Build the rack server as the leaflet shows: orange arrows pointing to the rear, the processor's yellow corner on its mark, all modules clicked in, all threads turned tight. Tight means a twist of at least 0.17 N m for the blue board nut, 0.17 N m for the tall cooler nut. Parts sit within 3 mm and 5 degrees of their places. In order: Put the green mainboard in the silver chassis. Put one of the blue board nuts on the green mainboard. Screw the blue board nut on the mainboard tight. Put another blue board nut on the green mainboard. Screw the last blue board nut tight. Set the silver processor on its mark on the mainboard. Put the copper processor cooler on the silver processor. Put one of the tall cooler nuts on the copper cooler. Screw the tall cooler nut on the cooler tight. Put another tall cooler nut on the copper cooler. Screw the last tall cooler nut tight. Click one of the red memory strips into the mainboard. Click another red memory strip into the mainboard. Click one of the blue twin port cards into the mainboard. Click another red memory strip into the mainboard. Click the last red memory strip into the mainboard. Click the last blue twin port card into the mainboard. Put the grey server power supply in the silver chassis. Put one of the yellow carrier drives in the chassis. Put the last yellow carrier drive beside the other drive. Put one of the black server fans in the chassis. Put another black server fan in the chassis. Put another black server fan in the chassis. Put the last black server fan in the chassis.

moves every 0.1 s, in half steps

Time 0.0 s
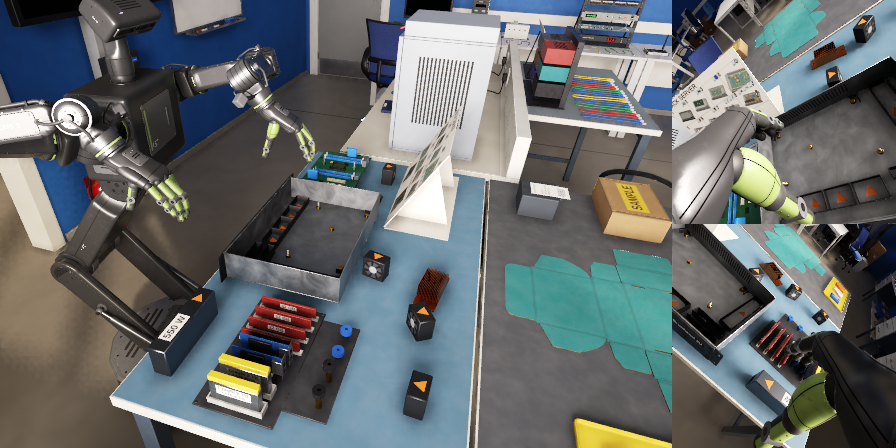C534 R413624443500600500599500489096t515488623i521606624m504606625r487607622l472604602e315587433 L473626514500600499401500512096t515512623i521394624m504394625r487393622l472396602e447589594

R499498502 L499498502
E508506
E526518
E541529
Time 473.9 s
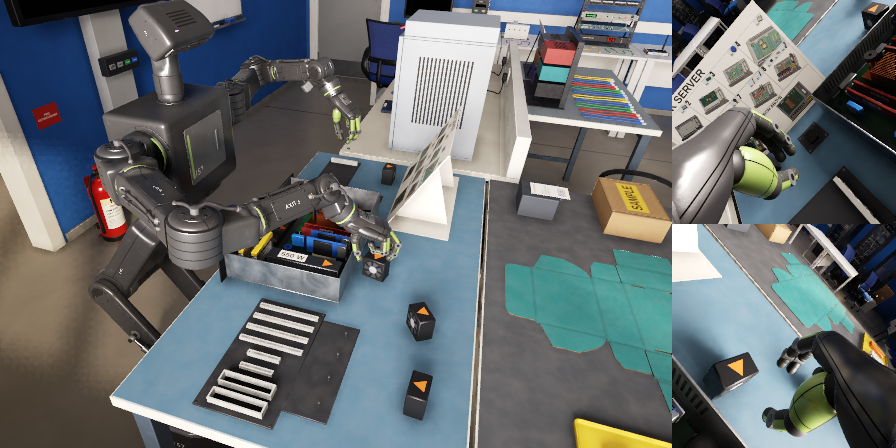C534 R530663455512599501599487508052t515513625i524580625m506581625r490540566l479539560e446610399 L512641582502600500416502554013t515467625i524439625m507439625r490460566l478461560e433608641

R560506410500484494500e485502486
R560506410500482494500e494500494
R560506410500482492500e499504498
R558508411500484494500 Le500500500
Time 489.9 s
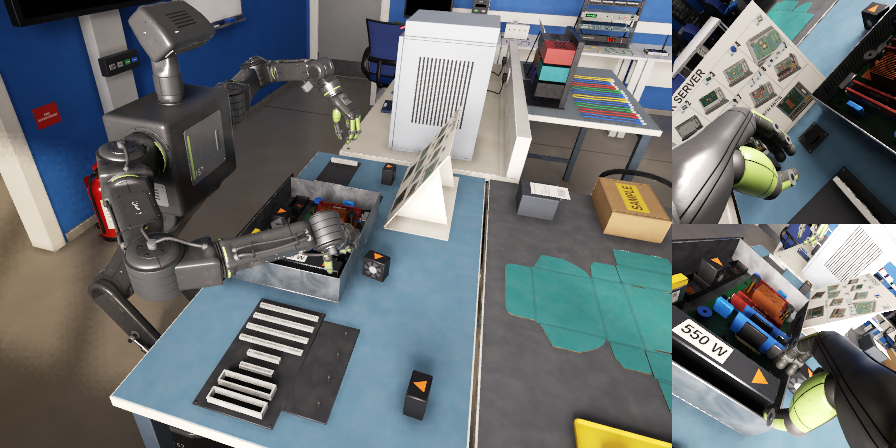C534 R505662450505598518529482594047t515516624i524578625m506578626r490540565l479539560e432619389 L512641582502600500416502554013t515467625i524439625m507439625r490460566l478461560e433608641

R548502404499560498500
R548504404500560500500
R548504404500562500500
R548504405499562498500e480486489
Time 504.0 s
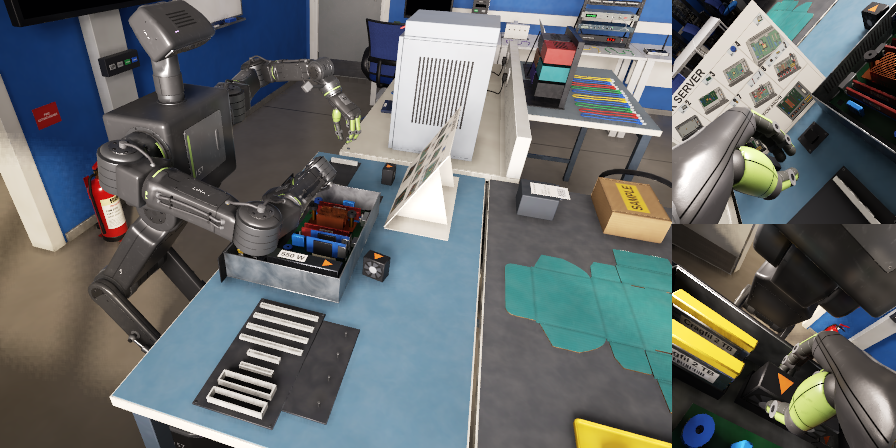C534 R461674504486599502405486528031t516523624i519569625m508569625r490543556l478542551e465628431 L512641582502600500416502554013t515467625i524439625m507439625r490460566l478461560e433608641

R495528497e497516505
R496530499e497518505
R496532499e497516505
R496534499
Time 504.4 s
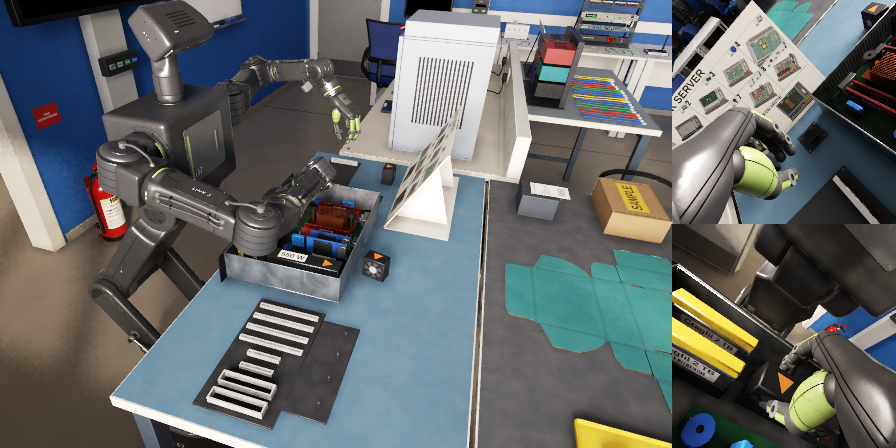C534 R461675504486599503405486528031t516523623i519569625m508569625r490543556l478542551e465628431 L512641582502600500416502554013t515467625i524439625m507439625r490460566l478461560e433608641

hold
hold
R499498498500500500500
hold
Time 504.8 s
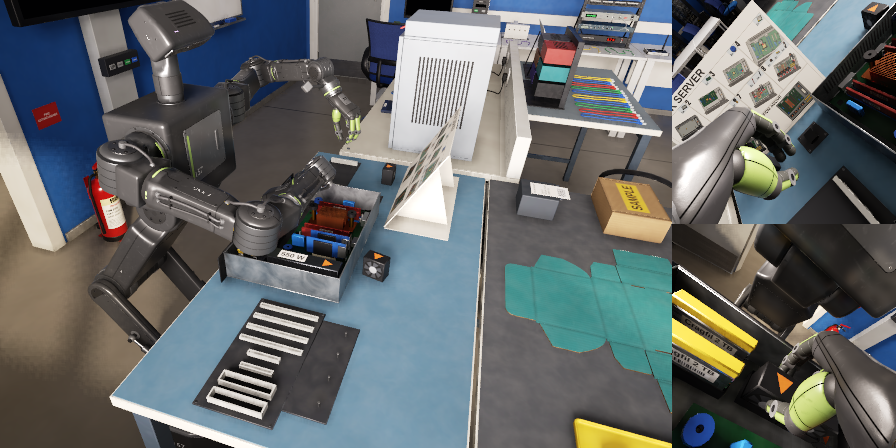C534 R461674504486599502405486528031t516523624i519569625m508569625r490543556l478542551e465628431 L512641582502600500416502554013t515467625i524439625m507439625r490460566l478461560e433608641

hold
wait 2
R498500501
R498498501
R498496501501502502500
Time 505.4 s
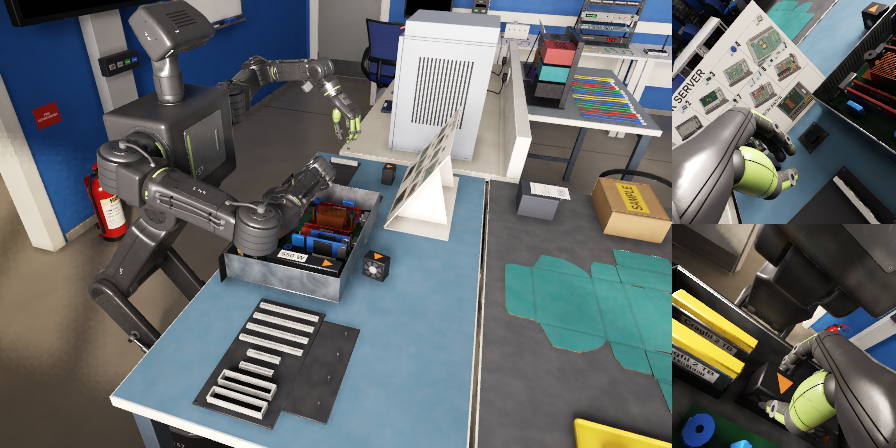C534 R461674504486599502405486528031t516523624i519569625m508569625r490543556l478542551e465628431 L512641582502600500416502554013t515467625i524439625m507439625r490460566l478461560e433608641

R496494501
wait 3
R498492501
hold
R498490501
hold
hold
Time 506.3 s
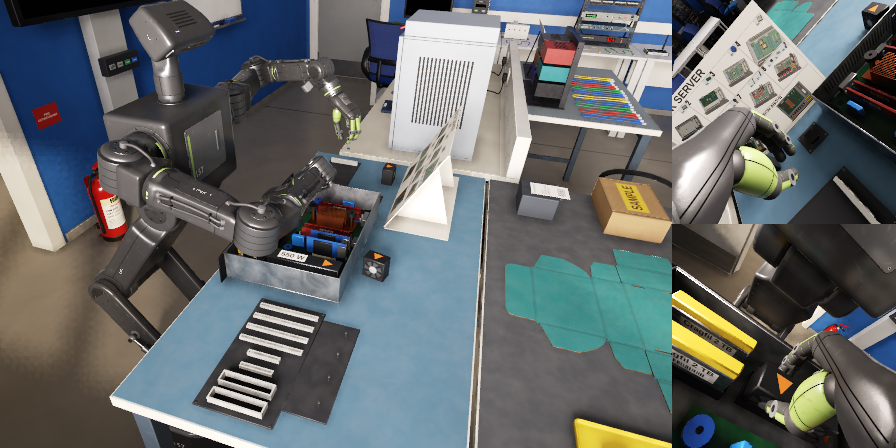C534 R461674504486599502405486528031t516523624i519569625m508569625r490543556l478542551e465628431 L512641582502600500416502554013t515467625i524439625m507439625r490460566l478461560e433608641

Rt503532489i501484495m498484494 L500500485500504500500t500512500i500488500m500488500
R498492501t499500500i500499500m500499500 L501504470500512500500t500520500i500481500m500481500
R498494501t500498500i499502500m500502500 L506510446500520500500
R499496498t500497500i499504500m501504500 L510514426503528501500
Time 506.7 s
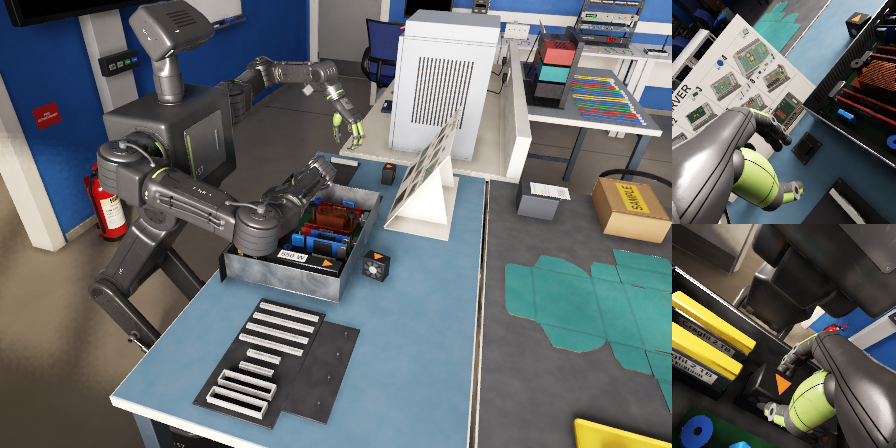C534 R461674504485599503405485529036t516519624i519570626m508570626r490543556l478542551e465628431 L514643573501600500422501563048t515485625i524422625m507422625r490460566l478461560e439608640

R501492497t500491499i499511500m500510499r500499502l500499501 L514518410503536501500
R499486496t499492500i502508500r500497503l501498505 L517520400501540502500
R498474492500504500500t499497501i502504500m499505500r500498506l500499503 L517522398501540502500
R493464485500510500500t500502501r500499504l501498506 L514520397502540499500
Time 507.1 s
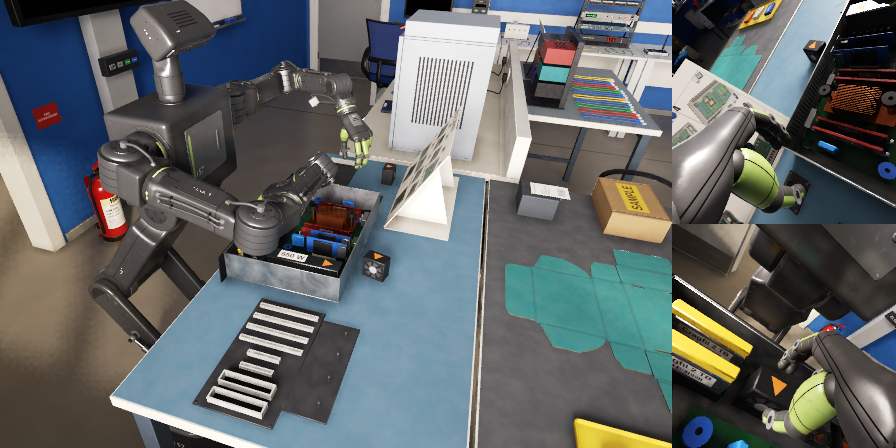C534 R462670503485599503406485531050t515513624i521578626m507578625r490540560l478540555e465627430 L518648552499600501444499583052t515487625i524420625m507420625r490460566l478461560e459610634

R493460464499524498500i502499500r500500503e484474448 L512520398502540499500
R492462440499540498500t500502500r500500502 L514520397500540500500e590508439
R490468415499558496500t500501500i502500500m500499500r500500502l500500502 L516520397500540500500
R488474401499572496500r500500502 L516520397502540499500
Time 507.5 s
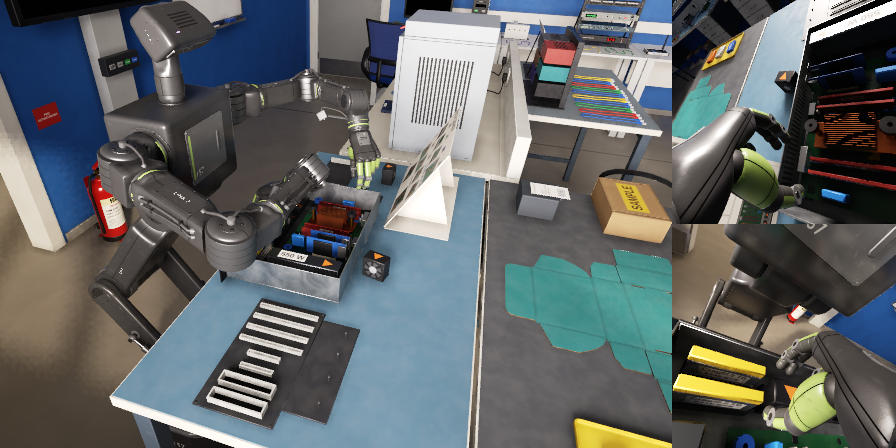C534 R461662489489599507422487562047t515516625i523577626m507578626r490540563l478539559e456622412 L522653530500600502472498596052t515487625i524420625m507420625r490460566l478461560e479612620

R488476395499576498500r500500502 L514520397502540499500
R488476395497576499500r500500502e364476385 L515520399502540499500
R488476395496576499500e355466405 L515520401501540497500
R488474395497578499500r500500501 L515522401499540498500
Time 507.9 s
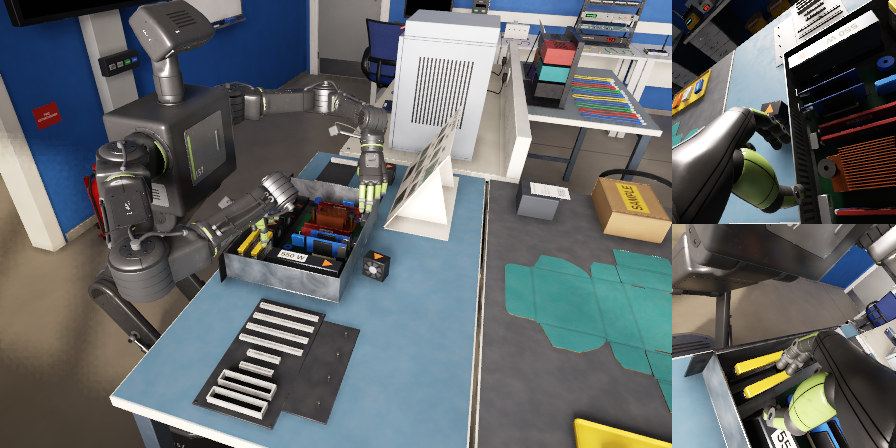C534 R459657467496599510469490594047t515516625i524578626m507577626r490540565l478539559e427617386 L526658507501600504502496600052t515487625i524420625m507420625r490460566l478461560e495615599

R486476395497576499500 L515522401500538500500
R488476395496576499500 L517520398502540499500
R488476395496576499500 L517520398501540497500e527508372
R489476397496578499500 L517520400501540497500e515502367
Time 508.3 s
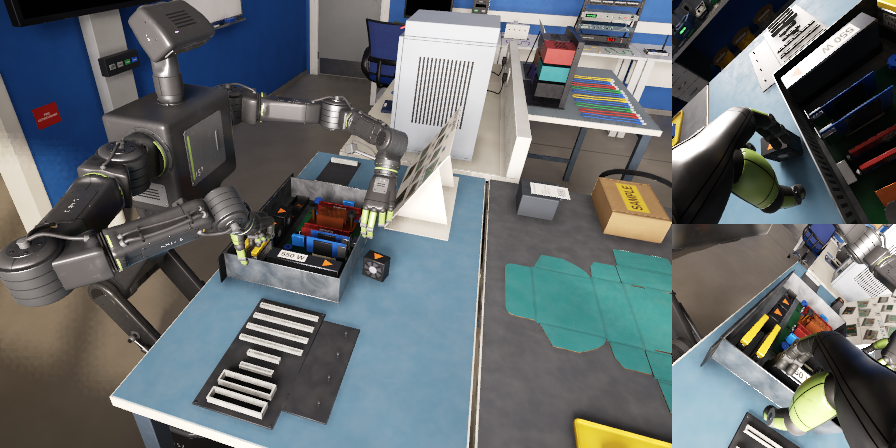C534 R457652444502600508526492596047t515516625i524578626m507577626r490540566l478539559e392612378 L530663485502600505532494595052t515487625i524420625m507420625r490460566l478461560e503619573

R489476399494578502500 L516520411501536497500
R488476399497576503500 L512520425499530498500
R488476399496576501500 L509514449499520498500
R489474399494576502500 L506510473499512498500
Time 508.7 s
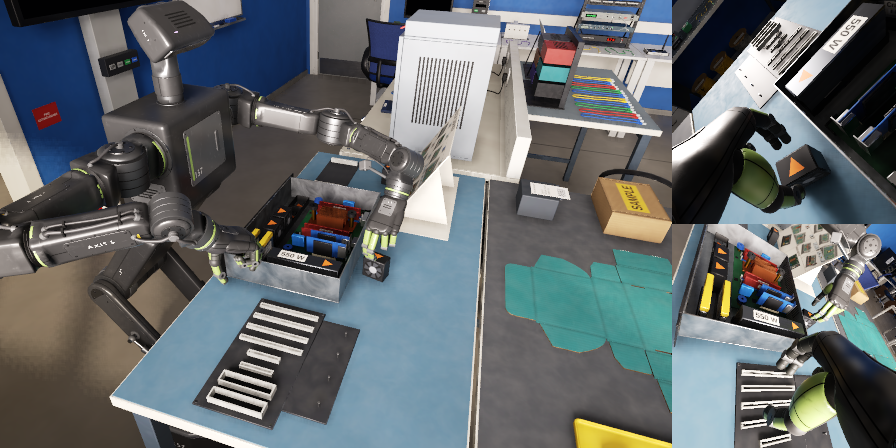C534 R454648420504600504576495565047t515516625i524578626m507577626r490540566l478539559e366608382 L532667470503600506550493586052t515487625i524420625m507420625r490460566l478461560e503619548

R491474402495576504500 L503504491499506498500
R491476402497576503500
R491478409497570503500e467500516
R492480421499562503500
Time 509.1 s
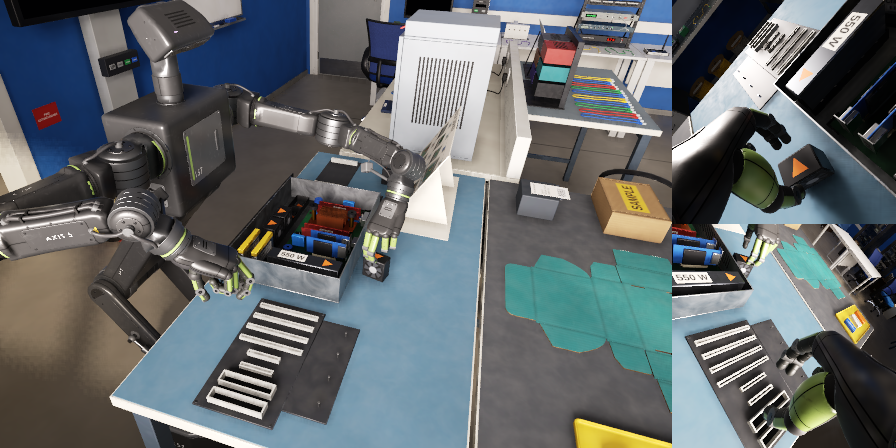C534 R453643399503600500599497517047t515516625i524578626m507577626r490540566l478539559e355607388 L532668469504600505552493585052t515487625i524420625m507420625r490460566l478461560e502619545

R494484441499546503500
R495490464499530503500
R498494486498514501500
hold
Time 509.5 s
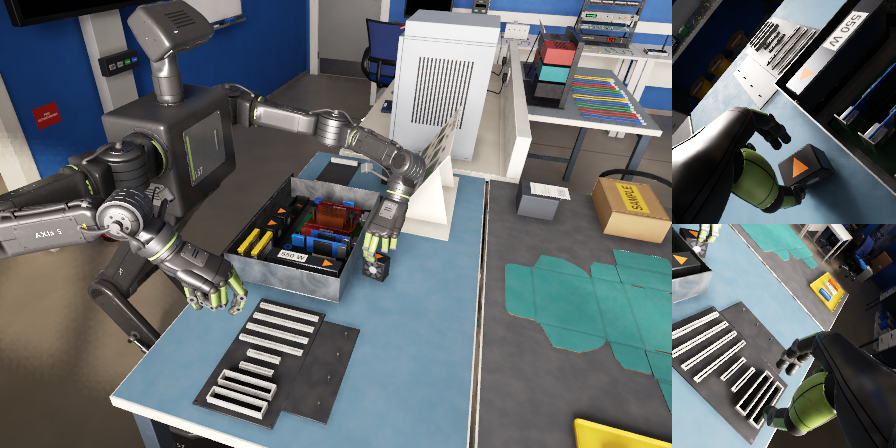C534 R452641392502600499600498497047t515516625i524578626m507577626r490540566l478539559e353607388 L532668469504600505552493585052t515487625i524420625m507420625r490460566l478461560e502619545

hold
hold
hold
R501498504
R500498506 L499496504
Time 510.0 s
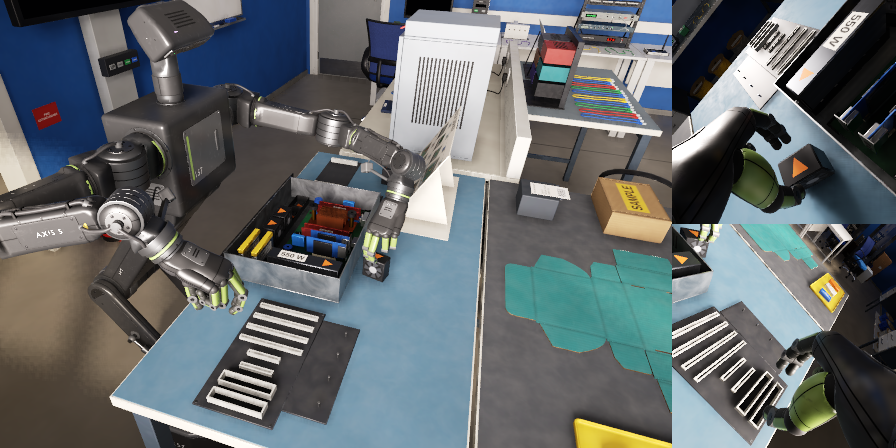C534 R453641392502600499600498498047t515516625i524578626m507577626r490540566l478539559e353607388 L532668469504600505552493585052t515487625i524420625m507420625r490460566l478461560e502619545

R500496506
hold
hold
R499498503 L499500503
L499502503
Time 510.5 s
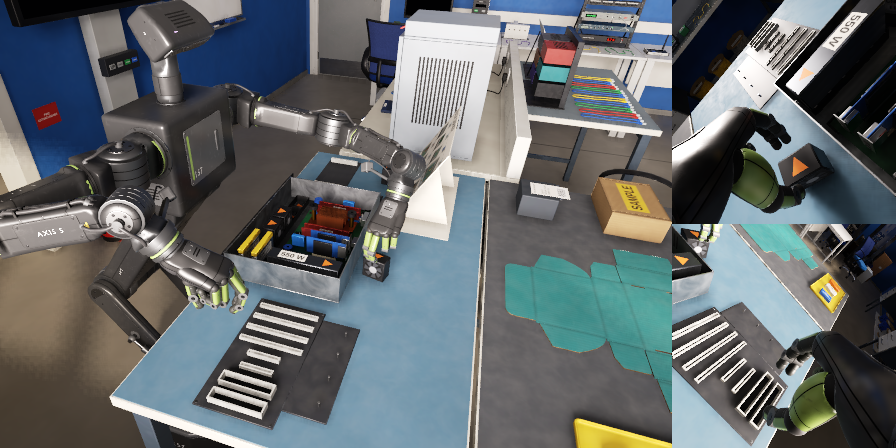C534 R453641393502600499600498498047t515516625i524578626m507577626r490540566l478539559e353607388 L533668469504600505552493585052t515487625i524420625m507420625r490460566l478461560e502619545

L497506503
L497512505
L500518506
L499522504
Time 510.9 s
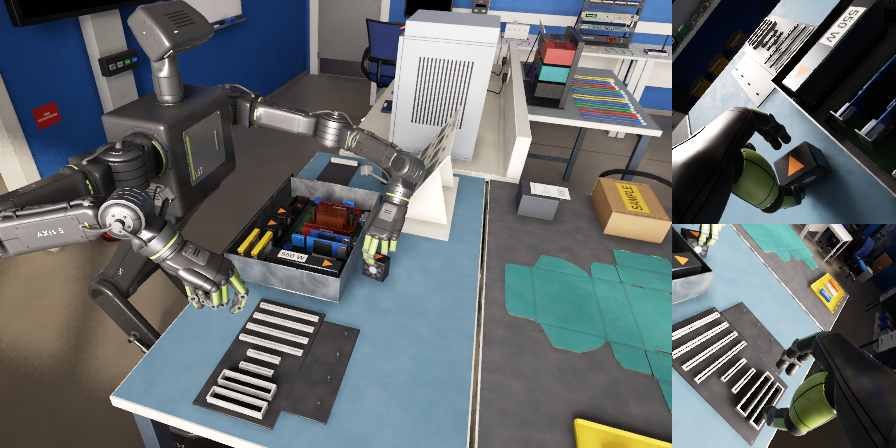C534 R453641393502600499600498498047t515516625i524578626m507577626r490540566l478539559e353607388 L533671470504600505552493585052t515487625i524420625m507420625r490460566l478461560e502621546

L497522503
L497514503
L499508504
hold
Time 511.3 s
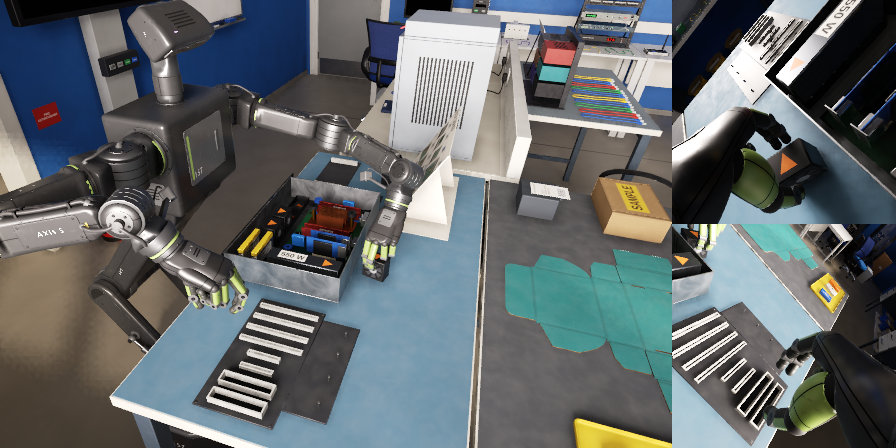C534 R453641393502600499600498498047t515516625i524578626m507577626r490540566l478539559e353607388 L533674470504600506552493585052t515487625i524420625m507420625r490460566l478461560e501623546

hold
hold
Lt500494500i500505500m500504500
hold
Lt500494500i500505500m500505500
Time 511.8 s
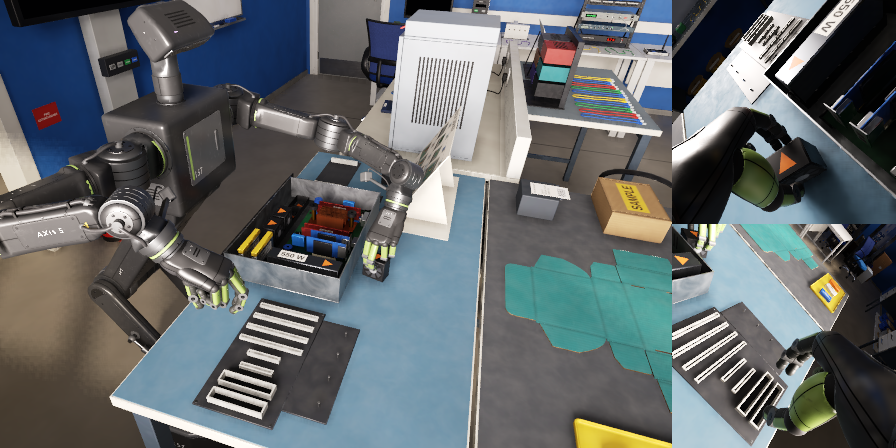C534 R453641393502600499600498498047t515516625i524578626m507577626r490540566l478539559e353607388 L533675470504600505552493585045t515483625i524424625m507423625r490460566l478461560e501623546

Lt500495500i500505500m500504500
Lt500495500i500505500m500504500
Lt500496500i500505500m500504500
Lt500495500i500501500m500504501
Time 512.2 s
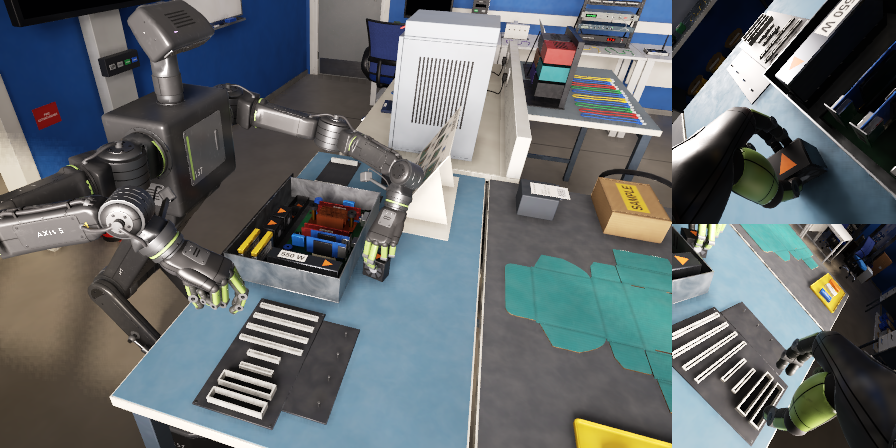C534 R453641393502600499600498498047t515516625i524578626m507577626r490540566l478539559e353607388 L533675470504600505552493585036t515479625i524428625m507427625r490460566l478461560e501623546

Lt500499500m500500501
Lt501492498i500503499m500502499r500500499l501500499
Lt501486497i499507499m499505498r500500497l501500497
L499498503500498500500t502481495i499509498m499508497
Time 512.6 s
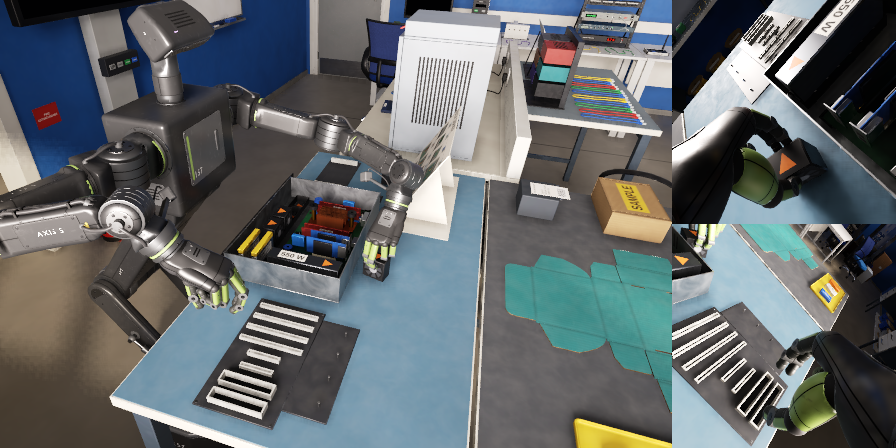C534 R453641393502600499600498498047t515516625i524578626m507577626r490540566l478539559e353607388 L533675470504600505552493585034t515477624i524428625m506428625r490460565l479461558e501623546

Lt501483496r500500497l501500497
Lt502483496i499510498m500509497r500500497l501499497
hold
Lr500500497l500500498
Lr500500497l500500498
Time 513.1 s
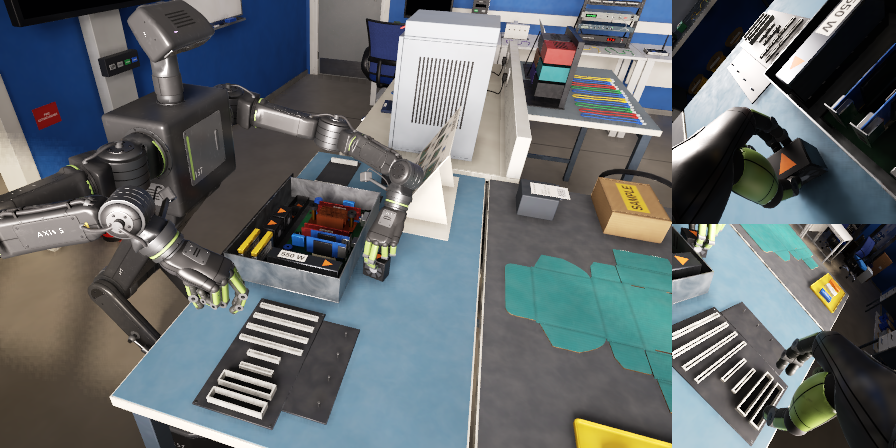C534 R453641393502600499600498498047t515516625i524578626m507577626r490540566l478539559e353607388 L533675470504600506551493586033t515477624i524429625m506429625r490460561l479460555e502623546

hold
Lt501483496r500499497l500499498
hold
L497494503
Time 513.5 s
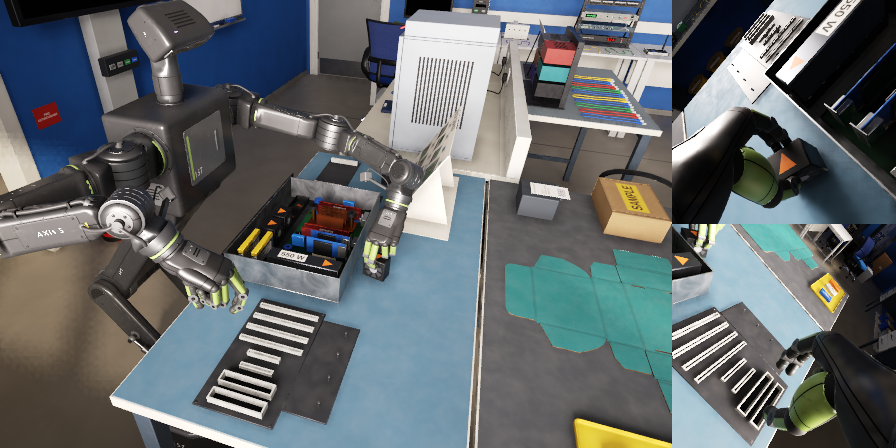C534 R453641393502600499600498498047t515516625i524578626m507577626r490540566l478539559e353607388 L533675470504600506551493586033t515477624i524429625m507429625r490459557l479460552e502623546

L497484503r500499499l500499499
L499470503
L498448501
L498426501r499499499l500499499e505460496
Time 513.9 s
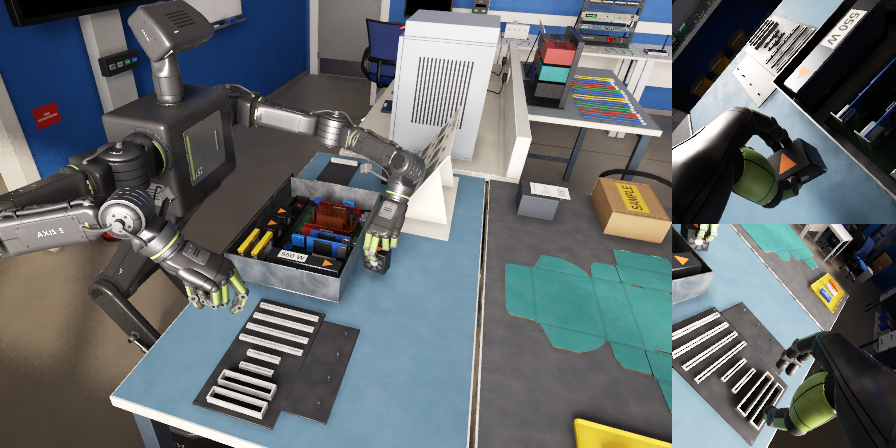C534 R453641393502600499600498498047t515516625i524578626m507577626r490540566l478539559e353607388 L532667470504600505551493586033t515477624i524429625m507429625r490459557l478459551e502620546

L499414503e504450499
L499414503
L499428503
L499448503
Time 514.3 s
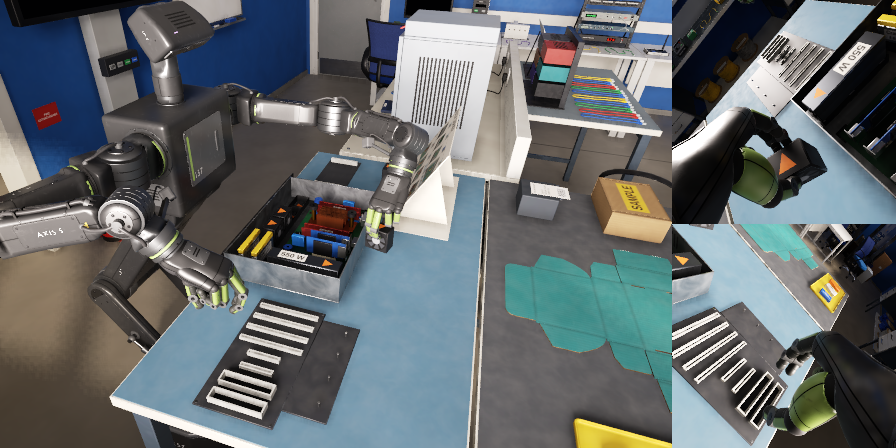C534 R452641393502600499600498498047t515516625i524578626m507577626r490540566l478539559e353607388 L533650470504600505551493586033t515477624i524429625m507429625r490458556l478458551e503611546

L499470503
hold
hold
hold
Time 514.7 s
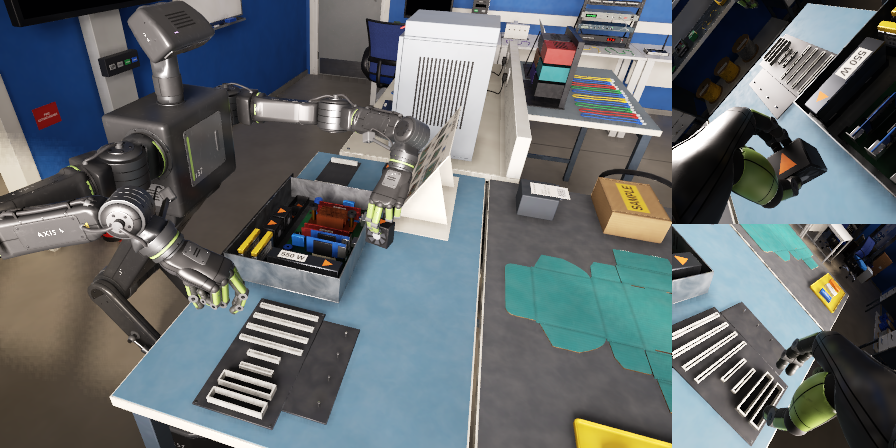C534 R453641393502600499600498498047t515516625i524578626m507577626r490540566l478539559e353607388 L532648470504600506551493586033t515477624i524429625m507429625r490458556l478458551e503609546

B498502500
B491509500
B482519500
B472529499
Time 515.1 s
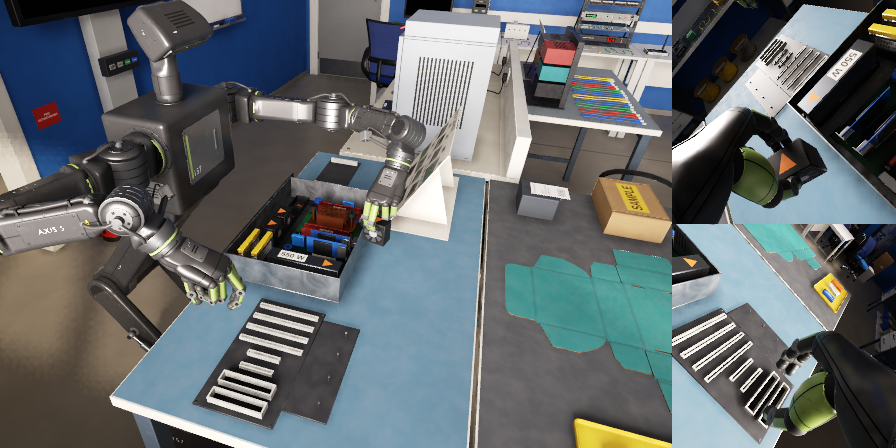C534 R450642398501600499600499498047t515516625i524578626m507577626r490540566l478539559e351607393 L530649475504600506551493586033t515477624i524429625m507429625r490458556l478458551e500609551

L492492515497500499500 B465536499
B460541499
B458544500
B458544500
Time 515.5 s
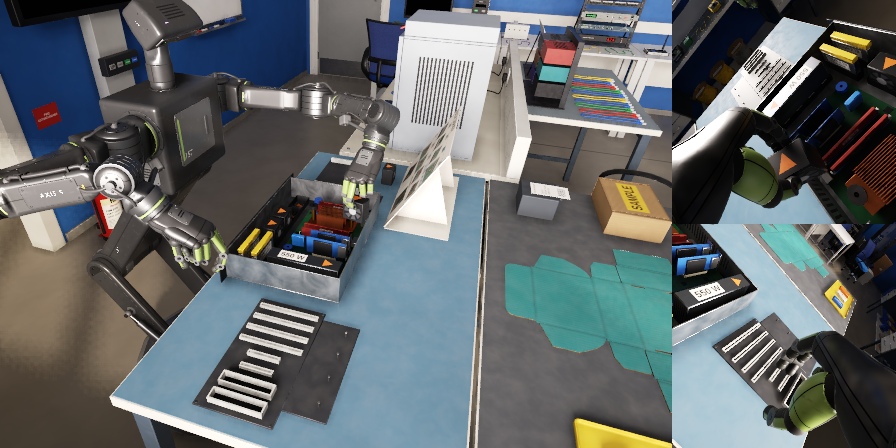C534 R437641423502600499600498497047t515516625i524578626m507577626r490540566l478539559e340607415 L517648499504600505551493586033t515477624i524429625m507429625r490458556l478458551e490609573

L501500497 B461540499
B466535499
B473528499
B482519500
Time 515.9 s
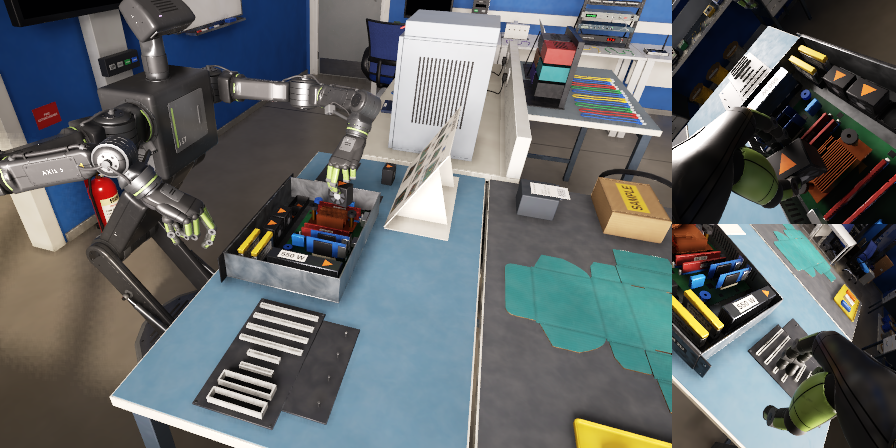C534 R428641440502600499600498497047t515516625i524578626m507577626r490540566l478539559e330607434 L508648517504600505551493585033t515477624i524429625m507429625r490458556l478458551e480609591

B491509500
hold
hold
hold
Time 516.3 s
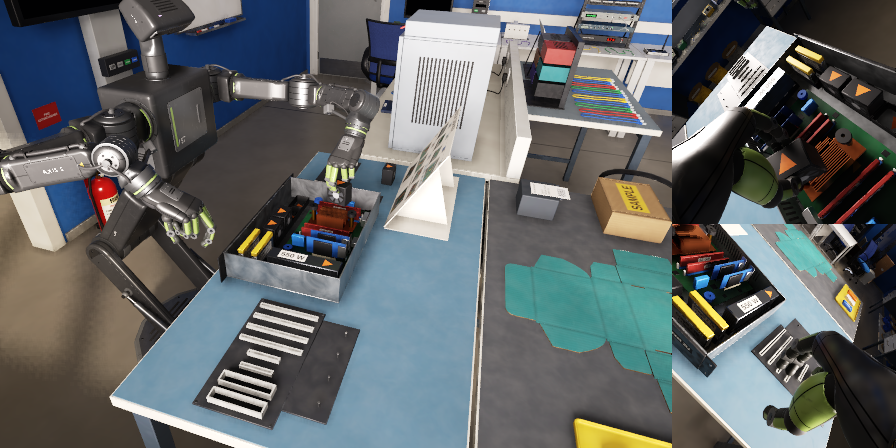C534 R428642440502600499600498497047t515516625i524578626m507577626r490540566l478539559e328607437 L508648517504600505551493586033t515477624i524429625m507429625r490458556l478458551e478609594

hold
hold
hold
hold
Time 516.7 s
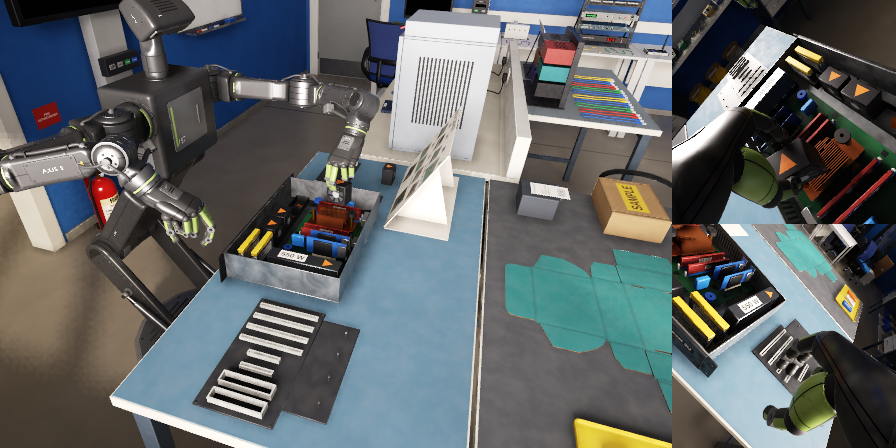C534 R427641441502600499600498497047t515516625i524578626m507577626r490540566l478539559e328607437 L508648518504600505551493586033t515477624i524429625m507429625r490458556l478458551e478609594

hold
L493496504500492500500
L486494509502480499500
R497496505 L474494517503462501500
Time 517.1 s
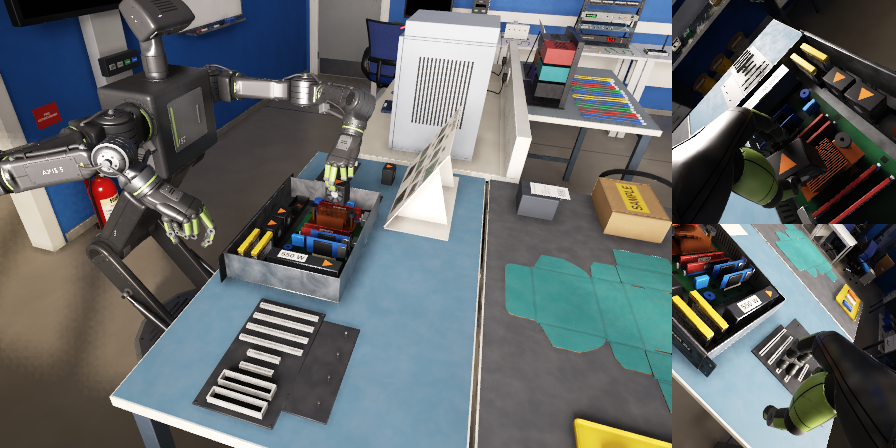C534 R428642441502600499600498497047t515516625i524578626m507577626r490540566l478539559e328607437 L506648519504600507542492590033t514477624i524429625m507429625r490458556l478458551e479610598

L463494522503446501500
L456494527503434503500
L452494526504426505500e499472571
L447496525504422505500e496466560
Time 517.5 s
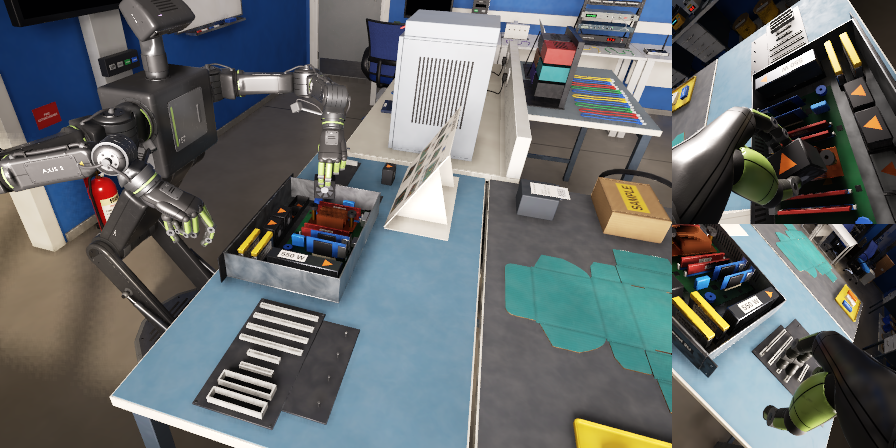C534 R427641441502600499600498497047t515516625i524578626m507577626r490540566l478539559e328607437 L496647524497600510493490599033t515477624i524429625m507429625r490458556l478458551e480607614

L447496525502422506500e494470548
L448500527502424508500e494472533
L448500529502424508500
L448506529500422506500
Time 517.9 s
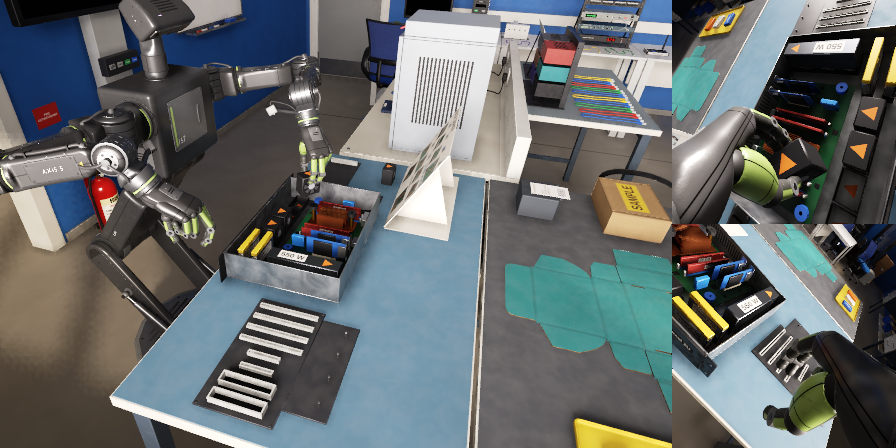C534 R427641441502600499600498497047t515516625i524578626m507577626r490540566l478539559e328607437 L485648529488599506441488579033t514477624i524429625m507429625r490458556l478458551e479601623

L450510528500422506500
L452512528500426506500
L457512522500434506500
L467514517499450504500e502492480
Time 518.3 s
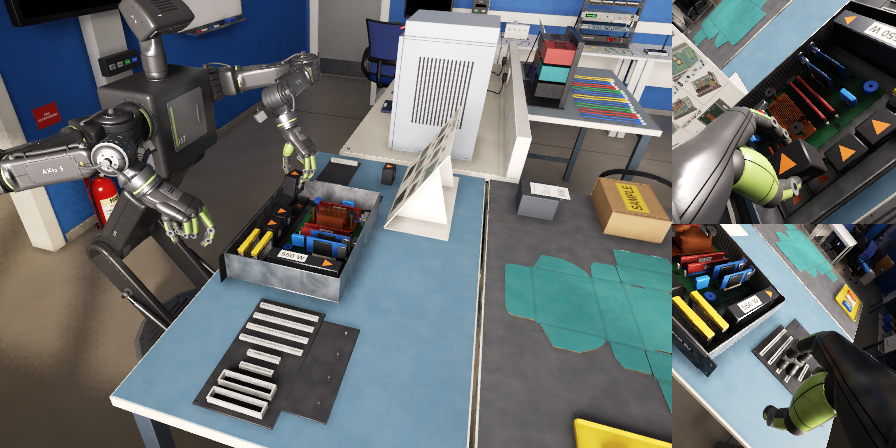C534 R427641441502600499600498497047t515516625i524578626m507577626r490540566l478539559e328607437 L475651534483598497410485540033t514477624i524429625m507429625r490458556l478458551e478598621

L477516514499466503500e502496485
L488524510499482503500
L495536504
L497546503
